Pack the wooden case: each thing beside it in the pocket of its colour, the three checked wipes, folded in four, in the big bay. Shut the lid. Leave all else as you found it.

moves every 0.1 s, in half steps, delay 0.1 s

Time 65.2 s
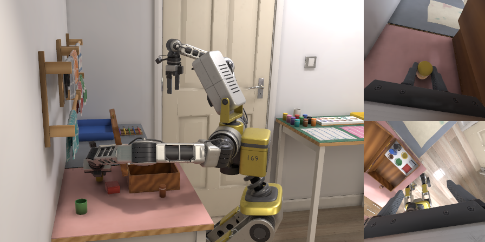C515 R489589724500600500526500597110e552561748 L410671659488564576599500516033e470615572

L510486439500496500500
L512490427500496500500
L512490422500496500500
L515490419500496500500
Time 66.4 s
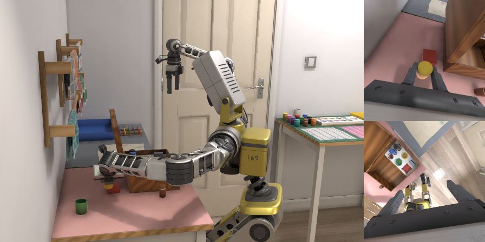C515 R489589724500600500526500597110e552561748 L433659616482564575597500523033e504620538

L583470495
L584472509
L583472519501498499500
L578474528501496499500
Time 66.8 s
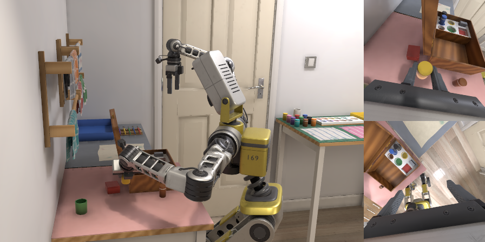C515 R489589724500600500526500597110e552561748 L451653617481564574597501525033e518629533

L570478536
L550482551500496500500
L533486565500494500500
L516492577500494500500
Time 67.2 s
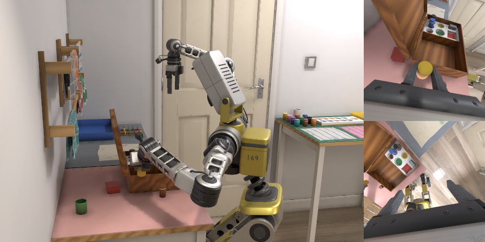C515 R489589724500600500526500597110e552561748 L463649628478564573596501528033e519629533

L501496585501492499500
L493498591501492499500
L490498594500492500500
L490498594500492500500e409430558
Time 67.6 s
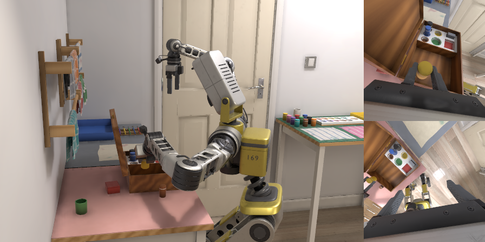C515 R489589724500600500526500597110e552561748 L462648647474565572594500534033e501616540

L489498595500492500500
L487498594501492501500
L487498594501492501500
L486500593500492500500
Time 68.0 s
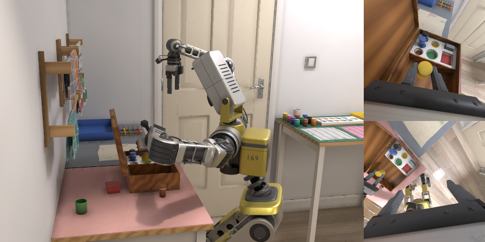C515 R489589724500600500526500597110e552561748 L460648668470564571592500539033e483603558

L484500594500494500500e441468600
L484500594501494499500e451474601
L484502591500494500500e459482598
L484504586501494501500e467494592
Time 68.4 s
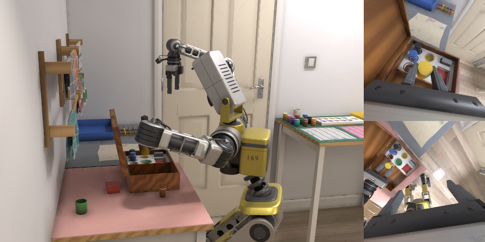C515 R489589724500600500526500597110e552561748 L458648689468565569591500542033e472598580

L487506577
L489510560500496500500
L491516543
L493522529
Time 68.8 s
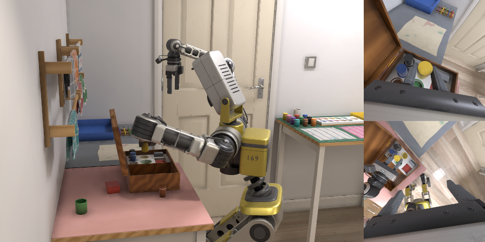C515 R489589724500600500526500597110e552561748 L456651702466565568590500544033e467599595

L494528516
L498528509
L499524504
L499520504e496508507
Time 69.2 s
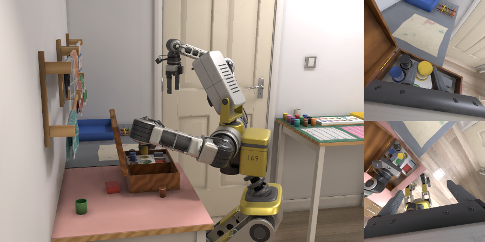C515 R489589724500600500526500597110e552561748 L455657705466564569589500545033e465603598

L499514504
L500508503
hold
hold
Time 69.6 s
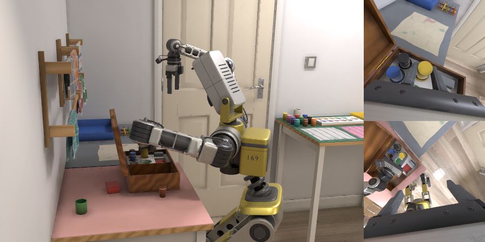C515 R489589724500600500526500597110e552561748 L455659706466565568589500545033e465604599

hold
L500502500
L499506499500498500500
L499510499
L500512500
L500512500
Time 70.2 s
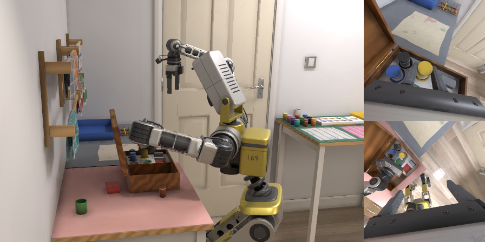C515 R489589724500600500526500597110e552561748 L455660706466564568589500545033e464606599

L500510500
L500508500
hold
L500502500
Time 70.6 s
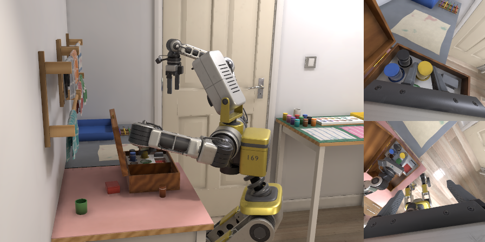C515 R489589724500600500526500597110e552561748 L455662706466565568589500545033e464607599

hold
hold
hold
L500500500501500501510
L500500500501500501508
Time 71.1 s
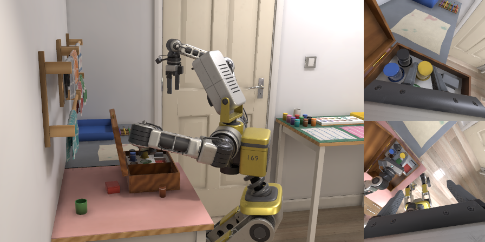C515 R489589724500600500526500597110e552561748 L455662706465564568589500545043e464607599

L500500500500500500500
hold
hold
hold
L500492497
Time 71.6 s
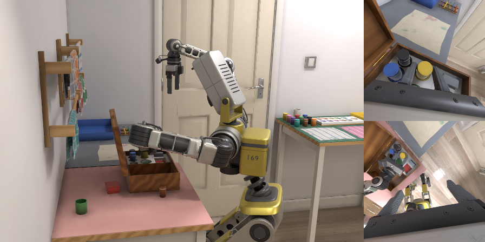C515 R489589724500600500526500597110e552561748 L455662706465564568589500545041e464608599

L503484494
L507476490
L508472485499502499500e511470485
L509470476496506499500
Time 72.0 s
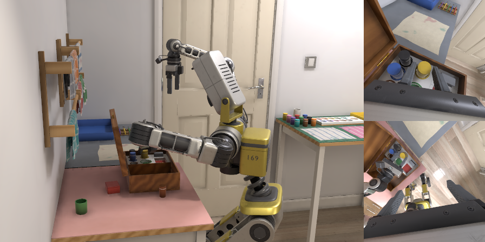C515 R489589724500600500526500597110e552561748 L456658703466564568589500545041e465603597

L513472465491510498503
L516478453487514496500
L519486441481518497500
L520492431480520495500
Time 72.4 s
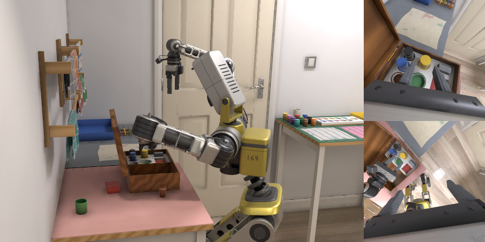C515 R489589724500600500526500597110e552561748 L459653693474571565593502536044e470596588

L522494425478524494500
L525494422476526494500
L525496422476526494503
L525496422476526494500e522506449
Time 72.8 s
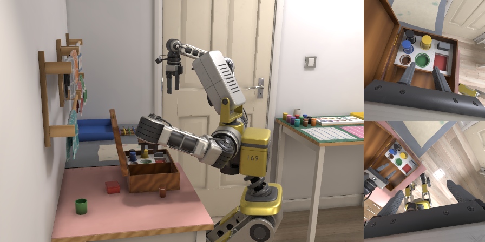C515 R489589724500600500526500597110e552561748 L464651677488582556598502518047e475596575

L525496422477526495500e522506455
L525498422480528498500e522512455
L523500424483530498500e523516454
L524500427484532499500
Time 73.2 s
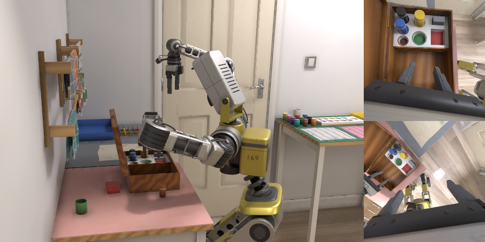C515 R489589724500600500526500597110e552561748 L470651660500590544600501496047e480598564

L525502431486532501500
L525502431487532502500
L525502431489534503500
L525504431489534503500
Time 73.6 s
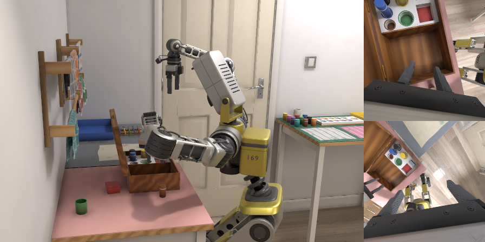C515 R489589724500600500526500597110e552561748 L475651644509593535596502472047e486603555

L522504434490532502500
L523508437490530502500
L520514442490526502500
L518526454493520502500
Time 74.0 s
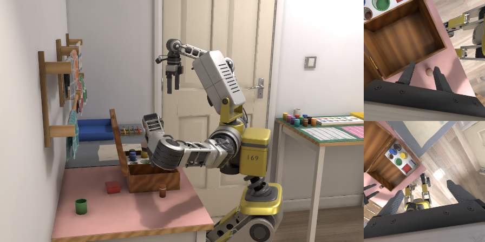C515 R489589724500600500526500597110e552561748 L480653630514596526587501451047e492608547

L514538464496514502500
L509546476497508500500
L505550486499504499500
L504548493e508510491
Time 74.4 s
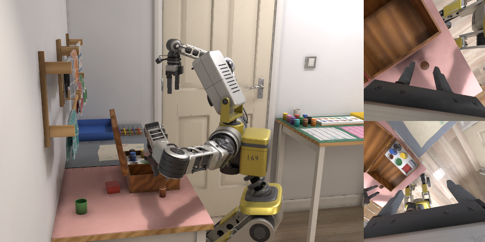C515 R489589724500600500526500597110e552561748 L482662625516596523583500444047e496614543

L503544497
L500536500
L501530501
L501520501
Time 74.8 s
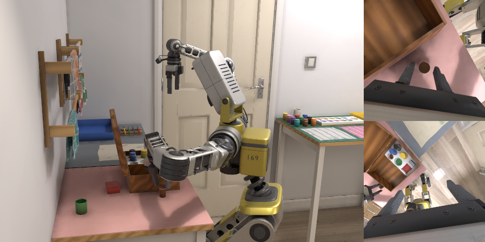C515 R489589724500600500526500597110e552561748 L483671624516596523583500444047e496616543

L501514501
L500508500
hold
L500500500
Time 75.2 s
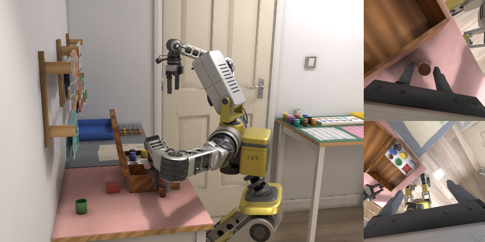C515 R489589724500600500526500597110e552561748 L483673624516596523583500444047e496616543

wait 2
L500500500500500500496
hold
L500500500500500500496
hold
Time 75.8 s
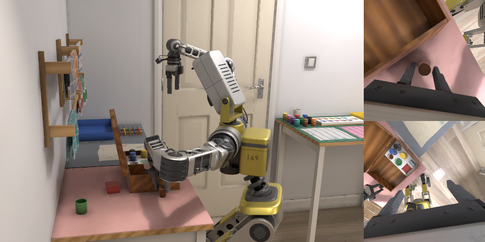C515 R489589724500600500526500597110e552561748 L483673624516596523583500444039e496616543

L500500500500500500496
hold
L500500500500500500496
hold
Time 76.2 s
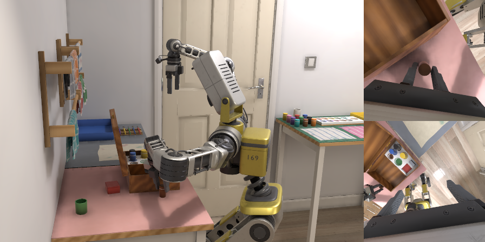C515 R489589724500600500526500597110e552561748 L483673624516596523583500444031e496616543

L500500500500500500496
hold
L500500500500500500496
hold
L500500500500500500496
L500500500500500500505
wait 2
L500490500
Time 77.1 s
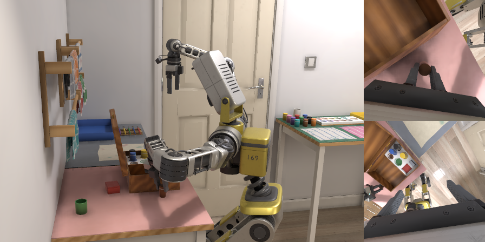C515 R489589724500600500526500597110e552561748 L483673624516596523583500444027e496616543

L500476500
L499464499
L497454500
L494444503
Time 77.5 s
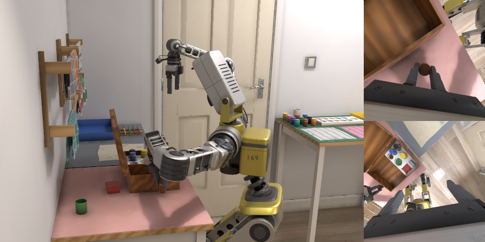C515 R489589724500600500526500597110e552561748 L483665624515596523583500444027e496614543

L492436509
L487436520500496500500
L479442532500490500500e476456529
L472458545500482500500e470456535
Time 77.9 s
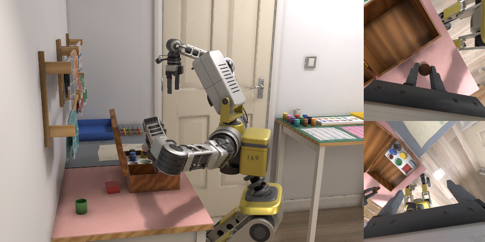C515 R489589724500600500526500597110e552561748 L480652628515596523585500447027e492608547

L466472555500476500500
L460486564501472501500
L458494570501468501500
L458498573501466501500
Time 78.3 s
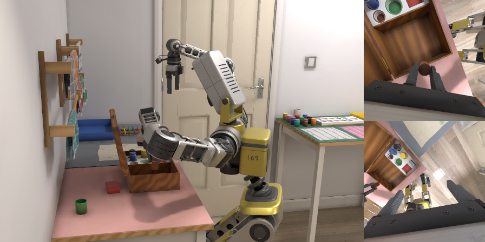C515 R489589724500600500526500597110e552561748 L471648642509596526594500466027e484600558

L457500574501466501500
L455502573500466500500e469470567
L454502571500466500500e472470569
L452500573501466501500
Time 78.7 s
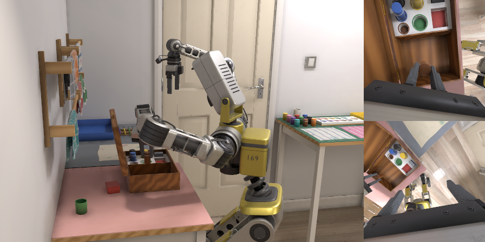C515 R489589724500600500526500597110e552561748 L462648658503596527600500492027e477594573

L451502574501466501500
L451506574501468501500
L452508570501472501500
L459512557501476501500
